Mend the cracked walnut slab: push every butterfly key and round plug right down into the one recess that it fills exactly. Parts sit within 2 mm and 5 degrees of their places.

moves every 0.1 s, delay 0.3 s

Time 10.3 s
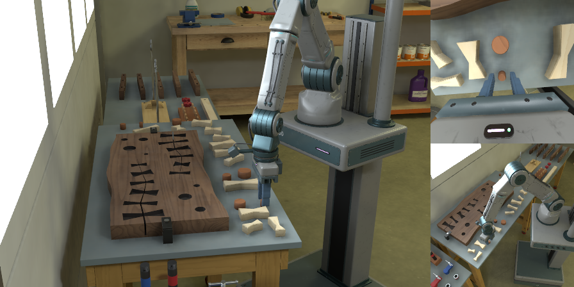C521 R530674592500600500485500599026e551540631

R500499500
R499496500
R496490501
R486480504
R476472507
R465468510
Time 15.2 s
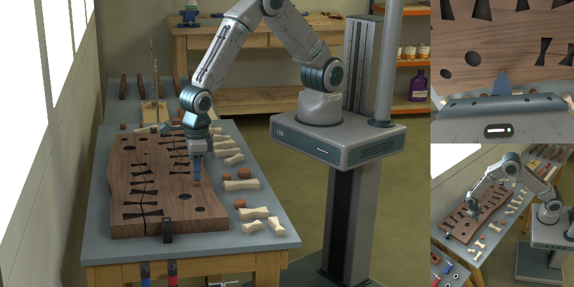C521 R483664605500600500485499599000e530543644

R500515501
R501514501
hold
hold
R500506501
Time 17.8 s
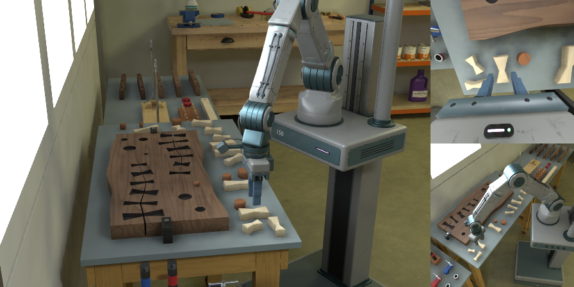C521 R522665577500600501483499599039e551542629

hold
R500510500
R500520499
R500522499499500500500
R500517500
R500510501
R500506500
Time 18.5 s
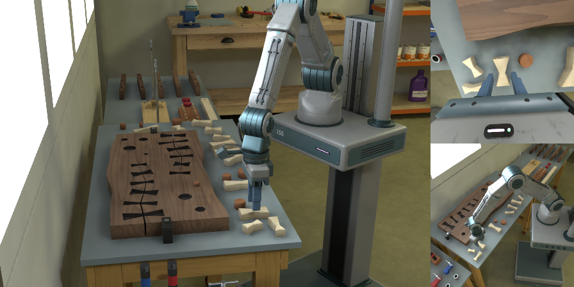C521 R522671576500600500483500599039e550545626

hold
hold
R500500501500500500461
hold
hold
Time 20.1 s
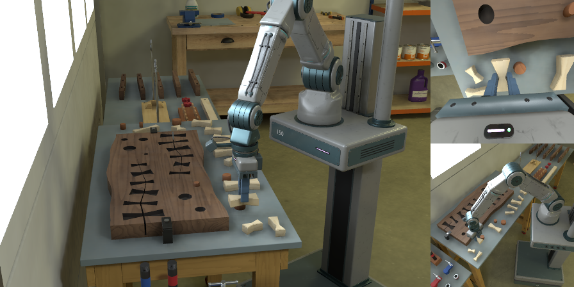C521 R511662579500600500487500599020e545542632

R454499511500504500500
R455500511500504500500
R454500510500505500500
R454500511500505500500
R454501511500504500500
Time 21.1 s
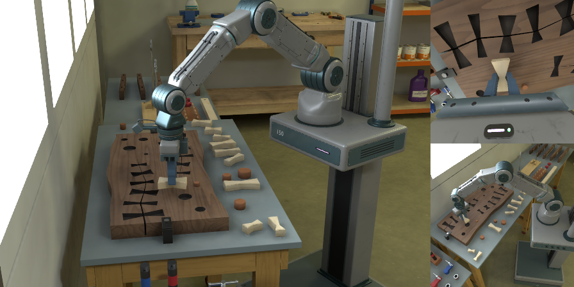C521 R462658590500600500504500600020e521557638

R483504504500501501500
R492501502
hold
hold
R501500500
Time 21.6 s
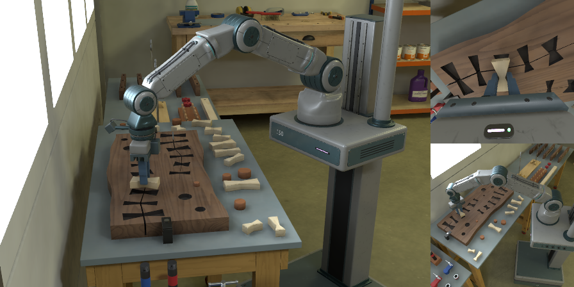C521 R447660594500600500509500600020e514567639

hold
hold
hold
R500505500
R500510500500501500500
R500511500
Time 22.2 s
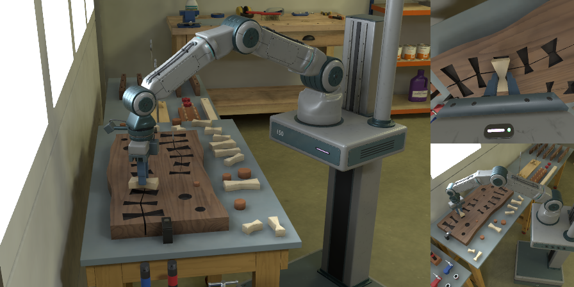C521 R447660594500600500509500600020e514567639

R500508500
R501508501
R500508501
R500508500
R500510500
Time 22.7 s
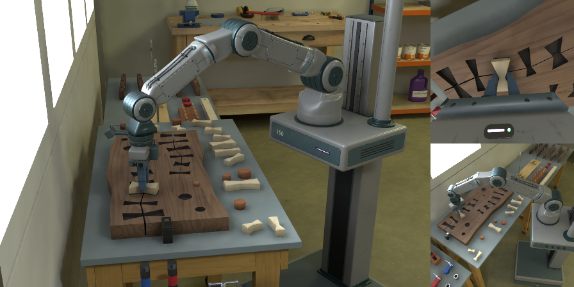C521 R447664594500600500510500600020e513569638

R501511500
R501512500
R501512500
R501513501
R501514501
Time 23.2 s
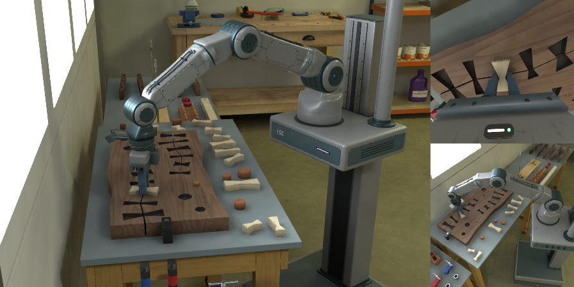C521 R447667594499600500510500600020e513570638

hold
hold
R501507500
R500501500501500499513
R500500500
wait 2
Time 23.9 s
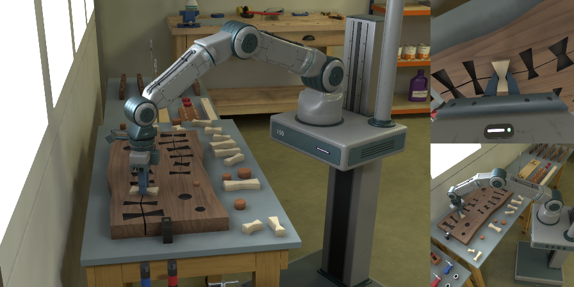C521 R447667594499600500510500600020e513570638

R500499500
R500495500
R501491500500500500504
R502487500
R505486500500499500506
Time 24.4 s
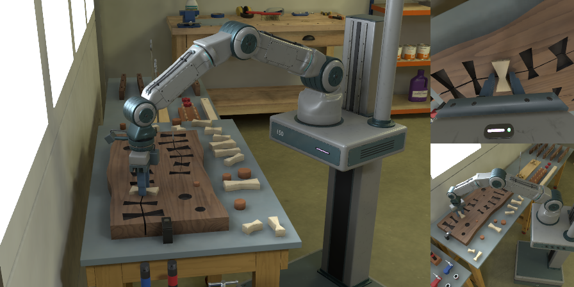C521 R447666594500600501510499600033e513570638

R515490499500498500500
R528496498500497500507
R541499497500496500500
R549499497500495500500
R554499497500494499500
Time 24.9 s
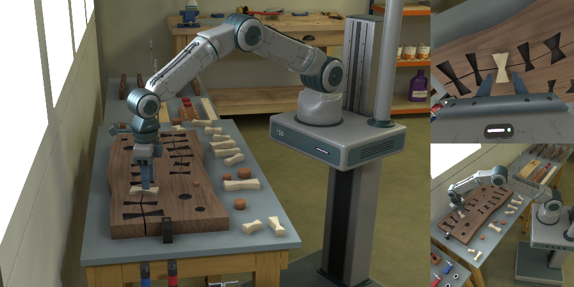C521 R453661594500600501507500600050e517563639

R555499497500494499500
R554500496500494500500
R554500496500494500500
R554500496500494499500
R554501497500494499500
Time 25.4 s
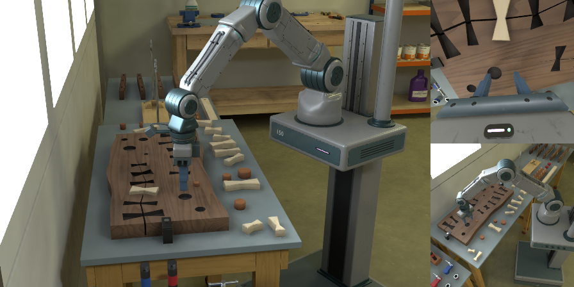C521 R480661592500600500497500600050e531547638

R551504497500495500500
R546507497500495500500
R534507498
R521506499500498499500
R510503499
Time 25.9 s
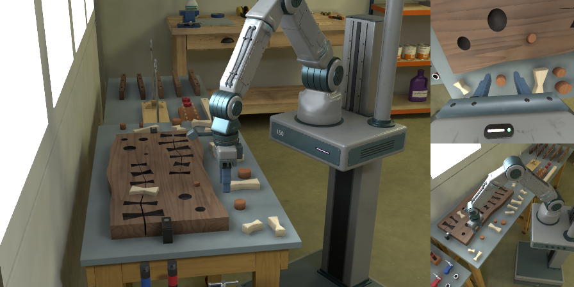C521 R508663590499600500487500599050e544539637

hold
hold
hold
hold
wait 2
R500511501
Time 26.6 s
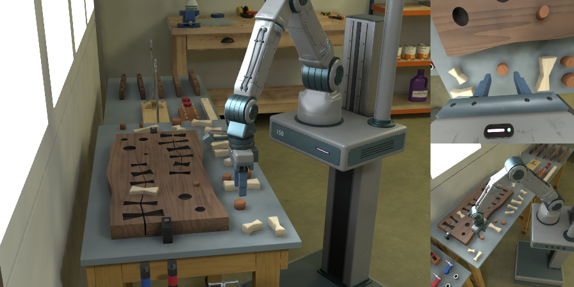C521 R513664590500600500485500599050e546539636

R500521501500500501500
R499523500
R500517500
R500510500
R500505500
R500502500
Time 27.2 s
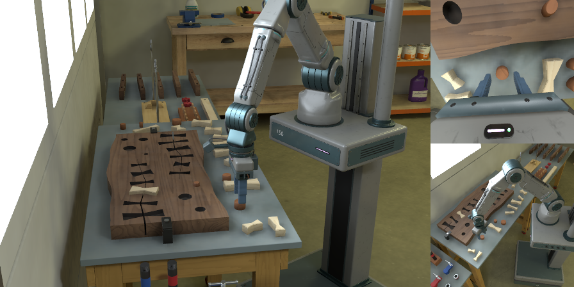C521 R513672590500600500485500599050e544543632

hold
hold
R500500500500500500460
R500500500500500500460
R500500500500500500460
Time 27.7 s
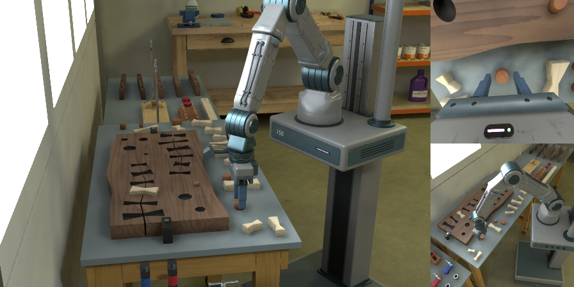C521 R513674590499600500485500599050e543544631

R500500500500500500490
R500499500500500500490
R500495500500500500490
R499489501
R496480506
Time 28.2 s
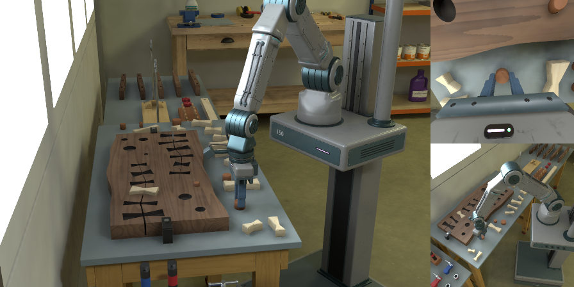C521 R513674590499600500485500599030e543544631

R491472513
R482467524
R475469533
R470477541
R468485544
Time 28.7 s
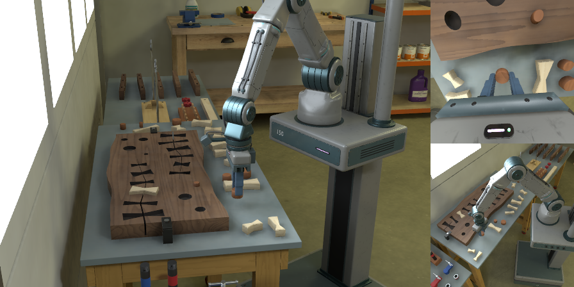C521 R509663595499600500485500599030e544537639

R467493545
R466498545
R466500545
R467500546
R467500546
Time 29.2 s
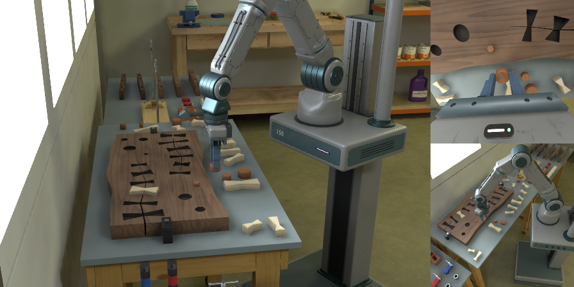C521 R492656618499600500485500599030e539531654

R467500545500500499500
R467500545
R467500545
R466500545
R467500545
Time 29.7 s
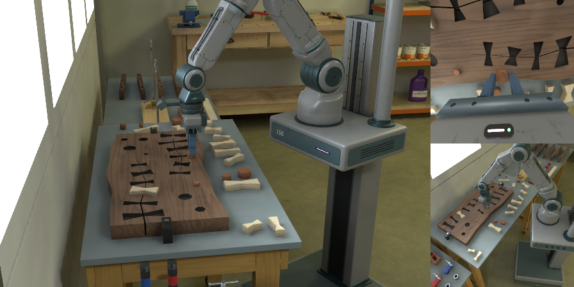C521 R475656642500600500485500599030e529533666

R466500545
R467500545e482511525
R467500545
R467500546
R466500545
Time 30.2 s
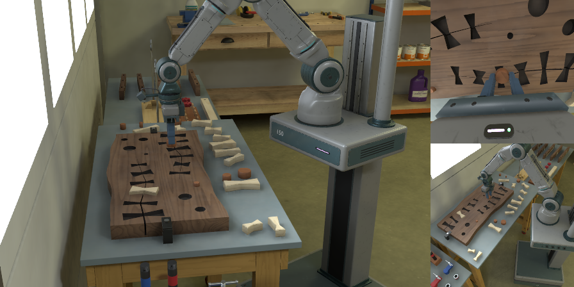C521 R457656666500600500485500599030e520537678

R467501544
R469504542
R472505539
R479505529
R487504518
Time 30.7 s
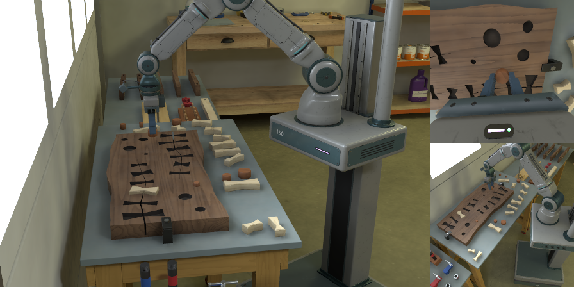C521 R440656689500600500485500599030e510546690

R494502507
hold
hold
hold
hold
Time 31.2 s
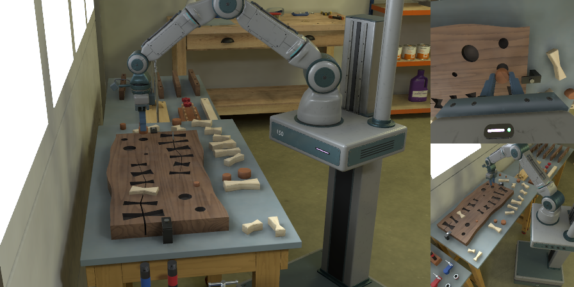C521 R433658698500600500485500599030e506551694

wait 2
R499508501
R498516501
R498516501
R499510500
R500507500
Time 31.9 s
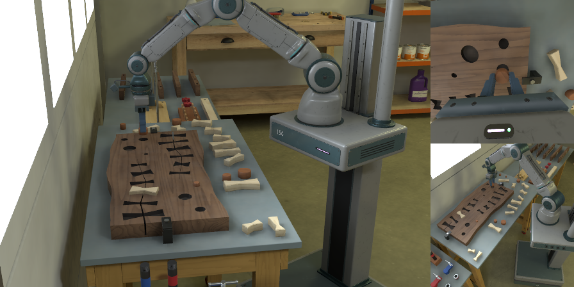C521 R433661698500600500485500599030e505553694

R501507500
R501508500
R500509500500500500510
hold
hold
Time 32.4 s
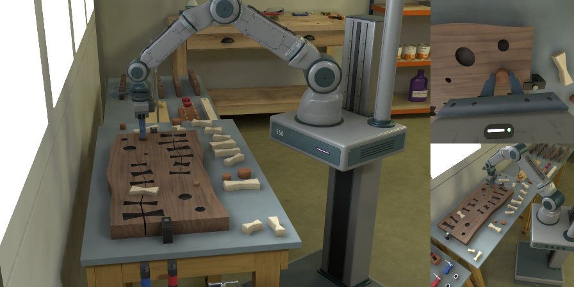C521 R433665698500600500485500599030e504555694

hold
R500498500
R500491500
R500483500
R501485500
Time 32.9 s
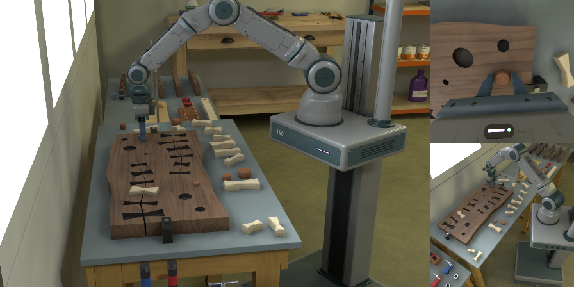C521 R433667698500600500485500599040e503556694

hold
hold
R500501500500500500470
hold
hold
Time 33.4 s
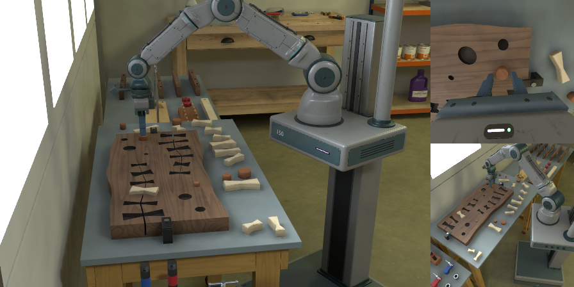C521 R433662698500600500485500599040e505553694

hold
hold
R500504500
R500508500
R500511500
R500511500
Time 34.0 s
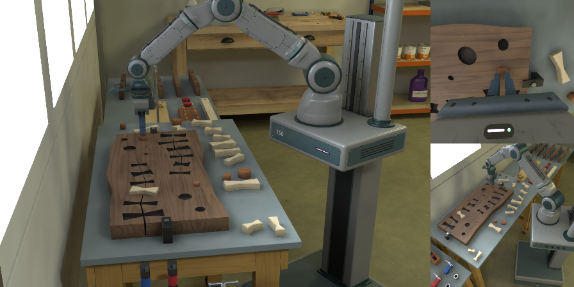C521 R433662698500600500485500599010e505554694

R501514500
R501516500
R501516500
hold
hold
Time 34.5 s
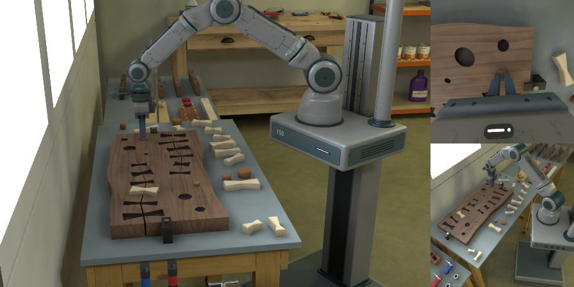C521 R433665698499600500485500599010e504555694

R501507500
R501498500
R500494501500499499500
R500491503500498500504
R500491512500496500500
R499492521500493500508
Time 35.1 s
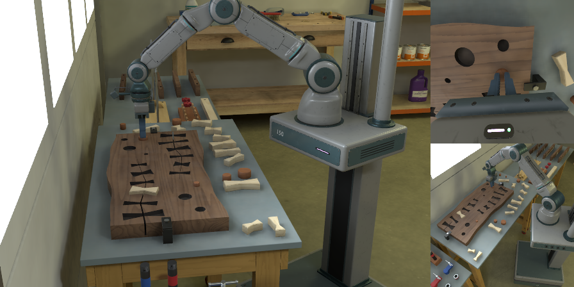C521 R433665698500600500485500599010e504555694

R498495532500490500500
R497498538500488500508
R497500541500487500500
R497501542500486500500
R498501542500486500500
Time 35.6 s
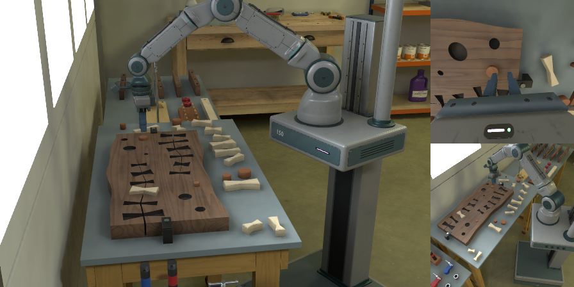C521 R432661709500600500473500596031e505554702

R498502541500486500500
R498505539500487500500
R498508535500488500500
R498507526500491500500
R499505516500495500500
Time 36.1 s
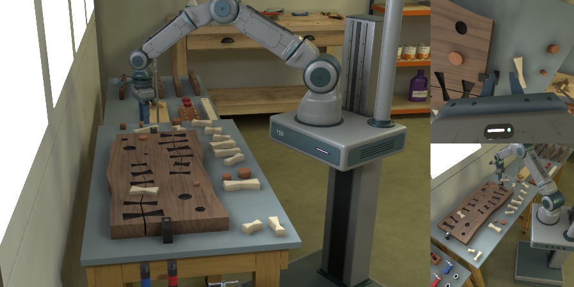C521 R431662730500600500450500586030e505560715

R499503507500498500500
hold
hold
hold
hold
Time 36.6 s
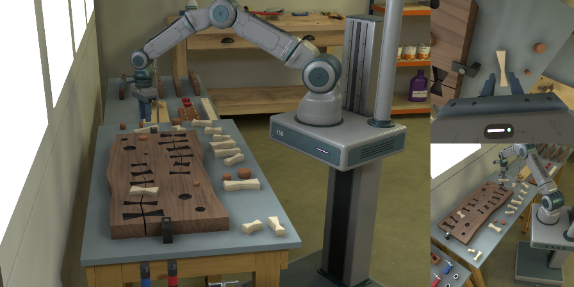C521 R430665740500600500440500580030e504564721

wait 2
R500510500
R500519501
R500522501
R500517500
R500510499
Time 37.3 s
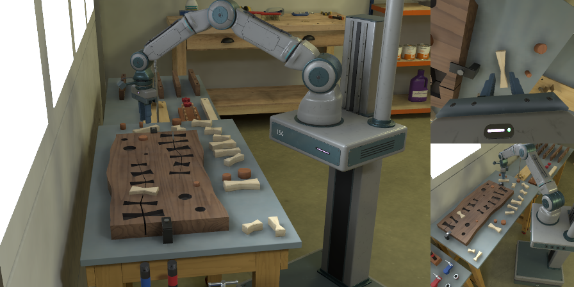C521 R430668741500600500440500580030e503566721

R500505500
R500502500
hold
R500500500500500500470
R500500500
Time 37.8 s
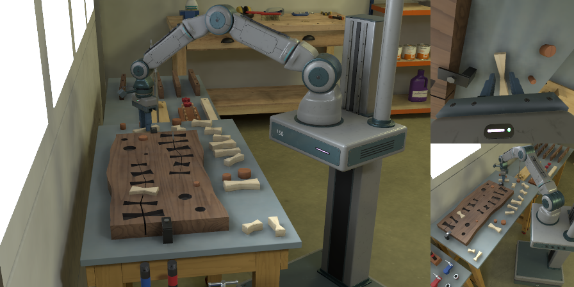C521 R430674741500600500440500580030e502569721

hold
hold
R500499500
R500495500
R501490499
R503480494500501500500
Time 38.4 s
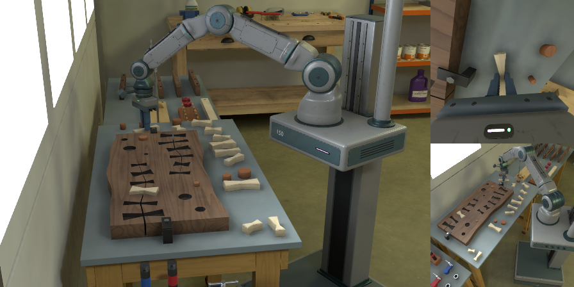C521 R430674741500600500440500580011e502569721

R507472488500502500500
R514469477500505500500
R520472467500507500500
R524480460500508500500
R526489457500508500500
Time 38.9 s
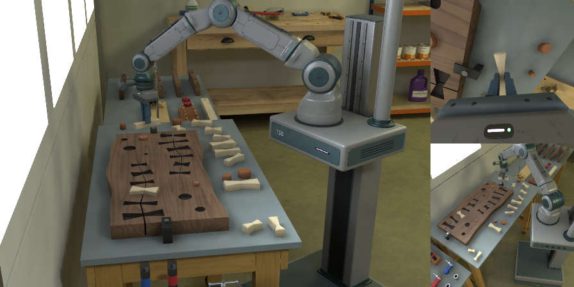C521 R433663736500600500443500582011e506559718

R527496457500509499500
R527498457500509499500
R526500456500509500500
R526500457500509500500
R525503459500508500500
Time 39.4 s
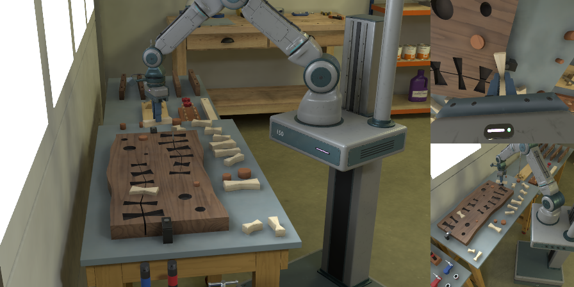C521 R446657713500600500457500590011e514543704

R523505463500507500500
R517505472500506499500
R510503483500504499500
R504502492
hold
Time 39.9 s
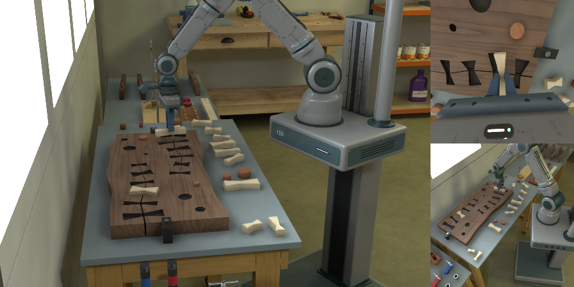C521 R458659693500600500470500595011e519537693

hold
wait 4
R500505500
R500510500
R500511500
R500508500500501501500
